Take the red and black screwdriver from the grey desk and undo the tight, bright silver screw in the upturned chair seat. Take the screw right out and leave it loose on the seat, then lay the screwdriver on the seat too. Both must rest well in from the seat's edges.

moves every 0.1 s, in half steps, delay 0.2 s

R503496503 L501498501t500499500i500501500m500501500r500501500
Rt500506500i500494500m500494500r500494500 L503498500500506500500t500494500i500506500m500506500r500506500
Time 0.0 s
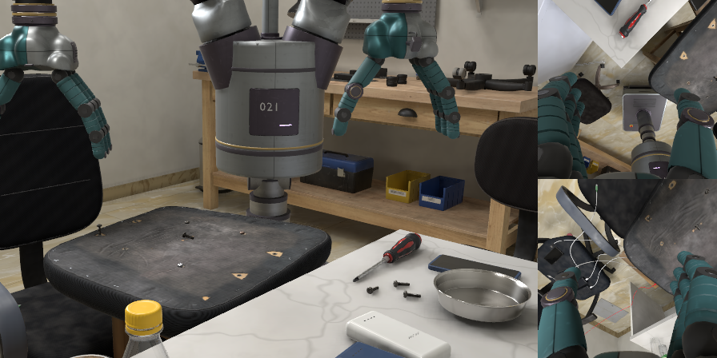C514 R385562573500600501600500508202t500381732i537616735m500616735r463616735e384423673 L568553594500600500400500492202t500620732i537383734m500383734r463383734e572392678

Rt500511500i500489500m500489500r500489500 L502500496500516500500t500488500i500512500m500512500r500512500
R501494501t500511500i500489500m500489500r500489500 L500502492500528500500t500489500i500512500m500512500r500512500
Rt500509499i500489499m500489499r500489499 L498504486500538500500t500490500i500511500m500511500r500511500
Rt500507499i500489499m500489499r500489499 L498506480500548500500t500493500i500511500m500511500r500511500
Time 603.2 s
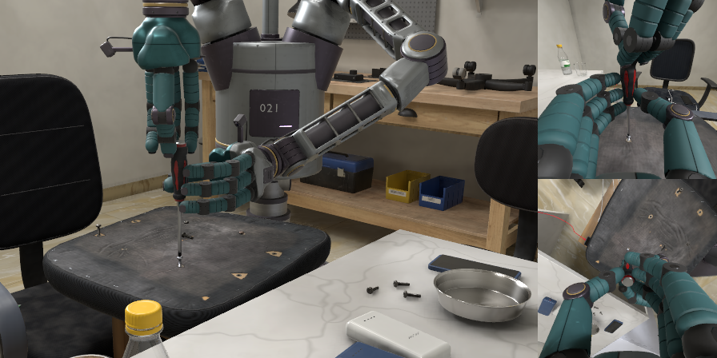C514 R452557556501600500499500600016t500478731i537507732m500522734r463519734e407435653 L459580558440501420420500560019t500526732i537474734m500480735r463486734e598523668

Rt500505499m500496499r500495499
R505502503500504500500t500501500m500499500r500499500
R504500504500522500500t500499500i500501500m500501500r500501500
R504498510500556500500t500498500i500502500m500502500r500501500
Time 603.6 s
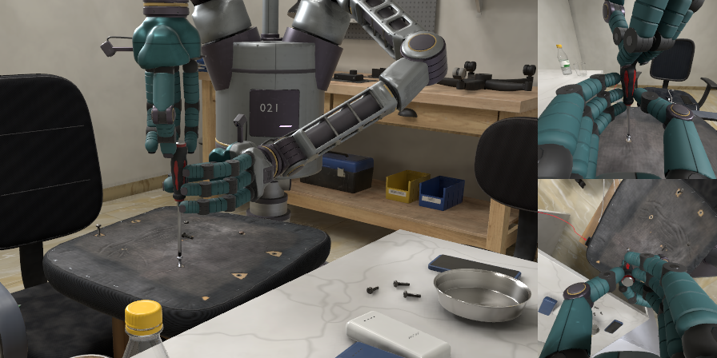C514 R452557556500600500501500600016t500478731i537507732m500523734r463520735e407435654 L459580558440501420420500560019t500526732i537474734m500480735r463486734e598523668

R505496514500584500500t500497500i500503500m500502500r500501500
R508494515500594500500t500497499i500504500m500503499r500501499e517486498
R509494513501594501500t500492499i500512501m500507499r500507499e520490495
R508496512503594500500t500488500i500520502m500511500r500509500
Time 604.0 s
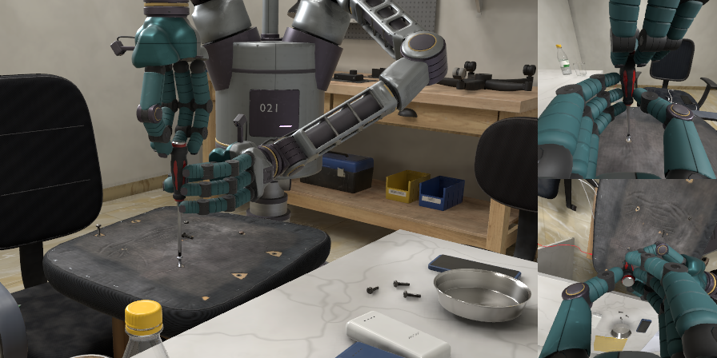C514 R452557558501600499553500585023t500475731i537509732m500526735r463522735e408430655 L459580559439501420420500561019t500526732i537473734m500479735r463486734e598522668

R509494510501594499500t500491501i500518502m500509501
R512496511500594500500t500497501m500503501
R512494508501596501500i500505500m500497500
R515494505503596500500i500502500m500496500
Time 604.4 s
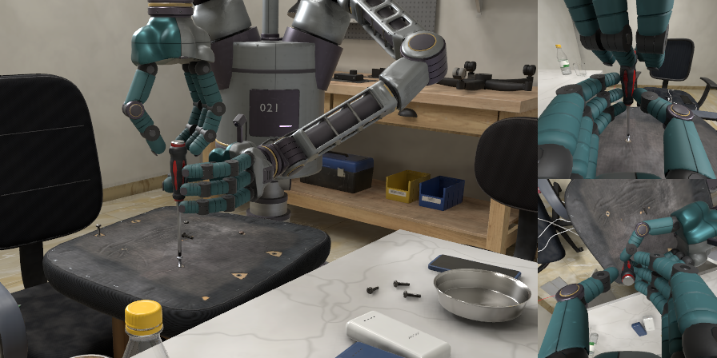C514 R454557560501600499596500528042t500465732i537529734m500535735r463530735e413425655 L459580559439501420420501561019t500526732i537474734m500479735r463486734e598522668

R514494501501596499500
R513496502500596500500e532498490
R513496499500598500500m500499500
R513496496500600500500
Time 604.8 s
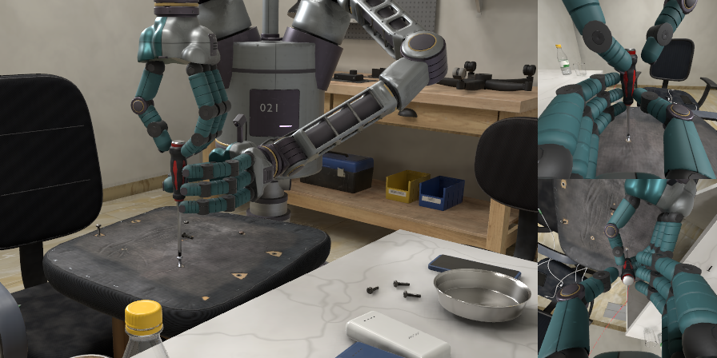C514 R457557560500600500589499455037t500466732i537530734m500532735r463531735e419421655 L459580559439501420420500561019t500526732i537474734m500479735r463486734e598522668

R510494494500602500500
R509494492501602499500
R508494491501600499500
R505496490500602500500
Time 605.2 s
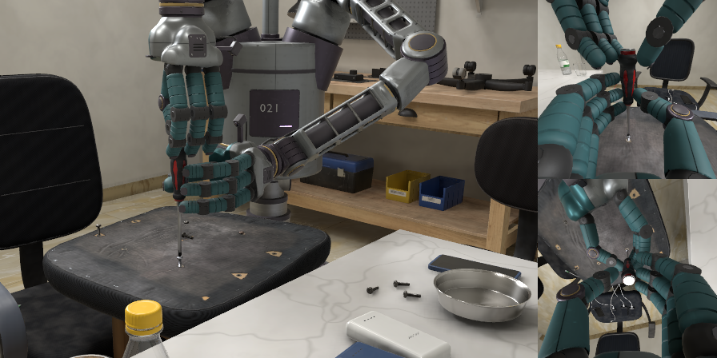C514 R459557558500600500531500405037t500466732i537530734m500531735r463531735e428418654 L459580559439501420420500561019t500526732i537474734m500479735r463486734e598522668

R502496490500606500500e535508488
R499496490500606500500e532510490
R495496491500606500500e535508491
R493498493499606501500e535508491
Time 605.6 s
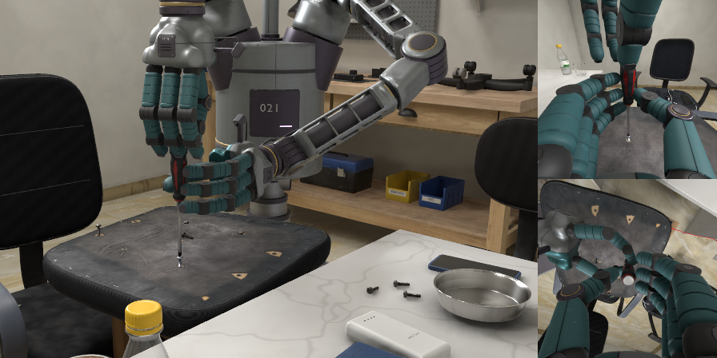C514 R459557556501600501452501412037t500466732i537530734m500531735r463531735e435418653 L459580559439501420420500561019t500526732i537474734m500479735r463486735e598522668

R491496492499606501500
R490496495499606501500
R489494497499606501500
R487496501499606501500
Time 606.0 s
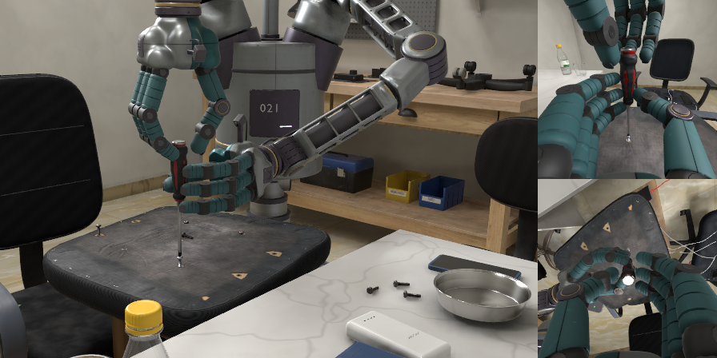C514 R457557554500600501403501476036t500466732i537530734m500531735r463531735e442417652 L459580559439501420420500561019t500526732i537474734m500479735r463486734e598522668

R487496504500606500500
R490496506500606500500
R490496509499606501500
R494496511500606503500e534500499
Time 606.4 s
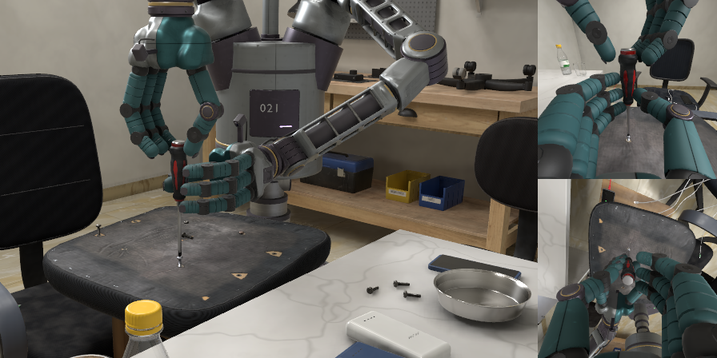C514 R454557554501600501417501555036t500466732i537530734m500531735r463531735e449416652 L459580559439501420420500561019t500526732i537474734m500479735r463486734e598522668

R492496512500606503500
R494498511501584501500
R498498507501540501500
R500494503500508503500
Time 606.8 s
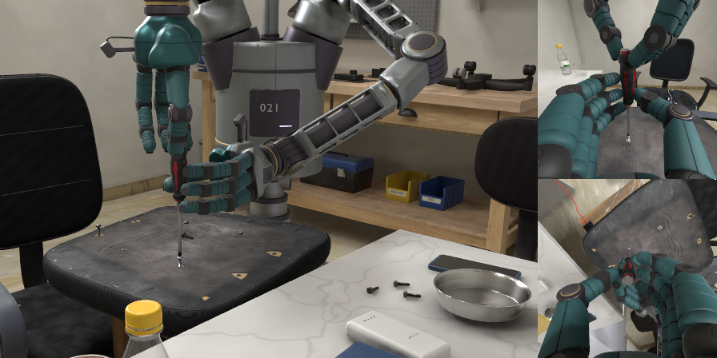C514 R452557556501600500478500598036t500466732i537530734m500531735r463531735e455413653 L459580559439501420420500561019t500526732i537474734m500479735r463486735e598522668

hold
hold
Rt500505500i500496500m500495500r500495500
R500498503500500500500
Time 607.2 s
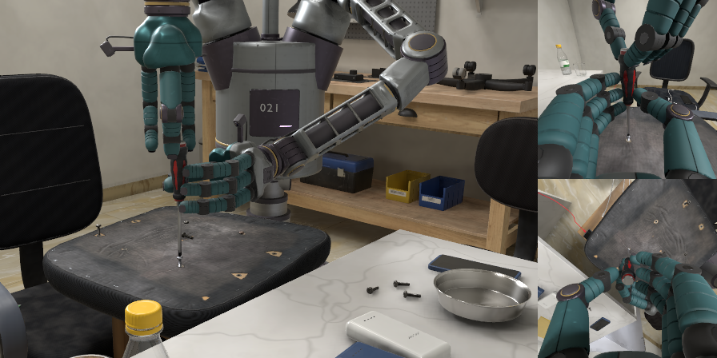C514 R452557556500600500482500598036t500467732i537530734m500531735r463531735e456413654 L459580559439501420420500561019t500526732i537474734m500479735r463486735e598522668

Rt500505500m500495500r500495500
Rt500505500i500496500m500495500r500495500
Rt500505500i500496500m500495500r500495500
Rt500505500i500496500m500499500r500495500
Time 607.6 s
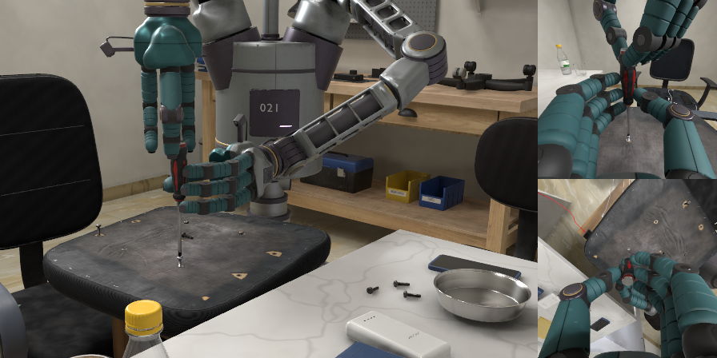C514 R452557556500600500482500598026t500472732i537526734m500526735r463525735e456413653 L459580559439501420420500561019t500526732i537474734m500479735r463486735e598522668

Rt500499500i500496501m500501500r500495500
R501496501t500499500i500496501r500495500
Ri500495500r500495500
Ri500494500r500499500
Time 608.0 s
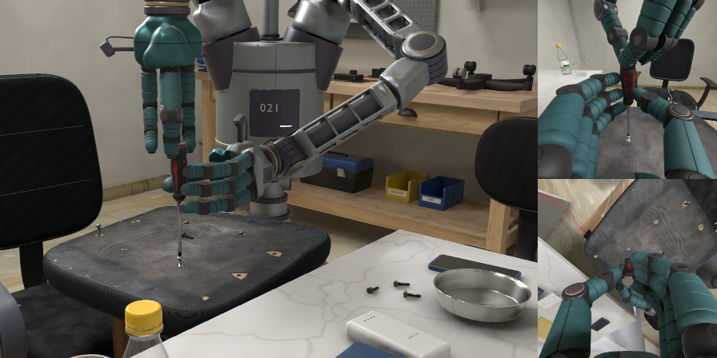C514 R452557556500600500482500598024t500473732i537521735m500526735r463520735e456413653 L459580559440501420420500560019t500526732i537473734m500479735r463486735e598522668

Ri500494500
Ri500495500
Ri500494500
Ri500494500
